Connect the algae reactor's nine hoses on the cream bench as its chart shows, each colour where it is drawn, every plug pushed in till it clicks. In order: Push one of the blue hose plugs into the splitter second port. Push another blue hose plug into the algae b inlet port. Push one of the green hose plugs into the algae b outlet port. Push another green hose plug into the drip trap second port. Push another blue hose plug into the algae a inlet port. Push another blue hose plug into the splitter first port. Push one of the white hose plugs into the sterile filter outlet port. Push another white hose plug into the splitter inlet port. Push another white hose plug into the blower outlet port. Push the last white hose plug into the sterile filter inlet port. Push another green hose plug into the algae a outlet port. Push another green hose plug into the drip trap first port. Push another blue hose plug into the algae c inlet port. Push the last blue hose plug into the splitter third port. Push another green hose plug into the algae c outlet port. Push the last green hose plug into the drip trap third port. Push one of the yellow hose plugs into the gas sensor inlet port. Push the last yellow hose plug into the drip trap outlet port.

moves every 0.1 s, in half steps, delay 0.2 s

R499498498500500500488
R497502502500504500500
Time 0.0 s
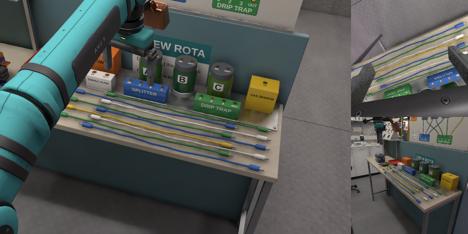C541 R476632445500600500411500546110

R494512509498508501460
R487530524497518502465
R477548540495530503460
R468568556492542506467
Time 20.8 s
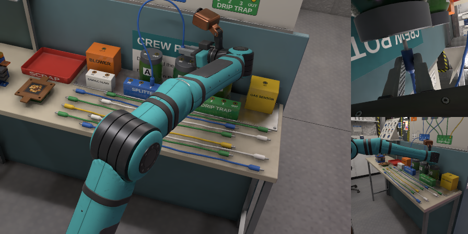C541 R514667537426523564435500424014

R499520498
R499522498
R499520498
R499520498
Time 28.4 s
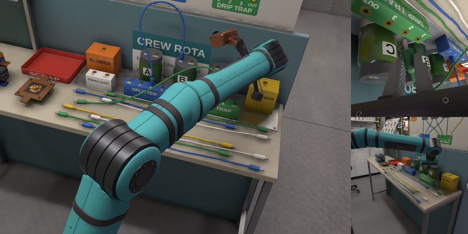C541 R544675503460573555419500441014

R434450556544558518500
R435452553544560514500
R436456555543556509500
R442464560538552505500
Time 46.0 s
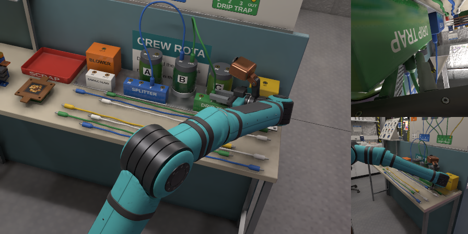C541 R541691506420522557442500418020

R529484475
R540478463499502498500
R539472448495508493500
R524470440489516488500
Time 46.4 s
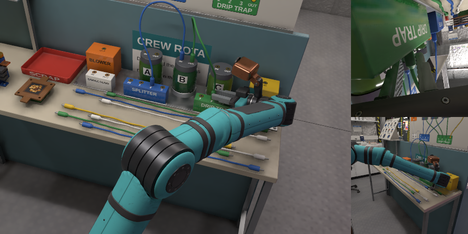C541 R544690505421522557442500418020

R486470434483528480500
R455472432476536473503
R428472431469544470500
R417474433465546471500
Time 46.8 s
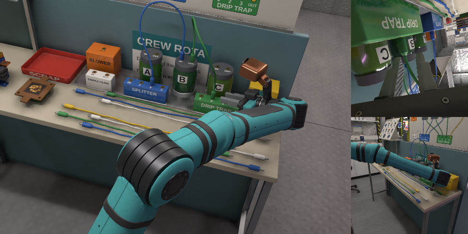C541 R548685494429532563433500426020

R409478436463548472500
R406480439460550474500
R400484448458548475500
R398488459456548479500
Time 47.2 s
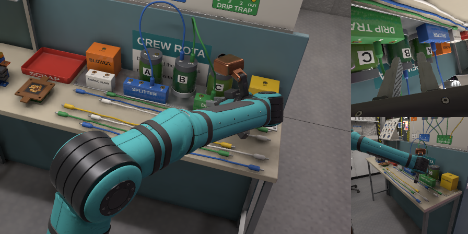C541 R533681482456556570415499447023

R398496476459544483500
R399502488459542487500
R402506495463540492500
R403508497464538494500
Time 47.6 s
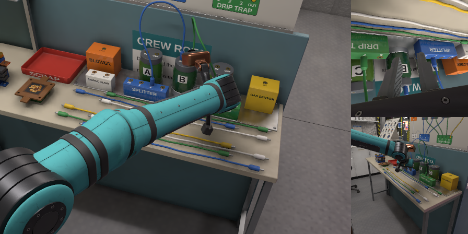C541 R516680475483577561404499474023

R403508497463538496500
R400508496462538497500
R395508500461542500500
R392510502462546505500
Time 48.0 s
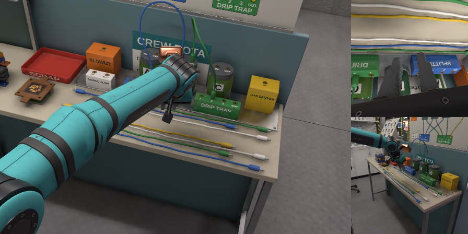C541 R498682475498590544400500497023

R389512509466552507500
R392514517471558508500
R393516525479562508500
R395518532484566509500
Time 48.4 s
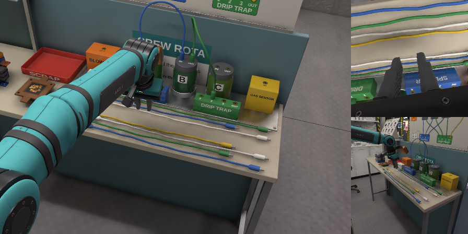C541 R482684476505597525402500522023

R396520536487568509500
R398520539488570511500
R403520546491572511500
R407518555491572511500
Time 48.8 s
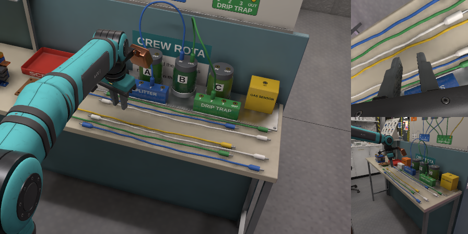C541 R463687481508599511418500558023

R415518571494572512500
R422518584494570512500
R431518594496570512500
R432518598498570514500
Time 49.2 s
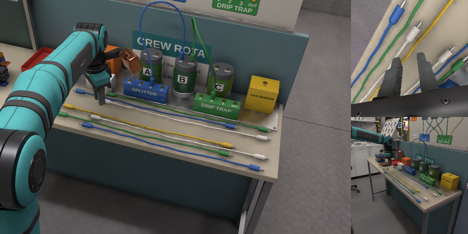C541 R445692493504600502456500590023

R435518599499570513500
R437520595499568513500
R446524584501558512500
R456526567501548509500
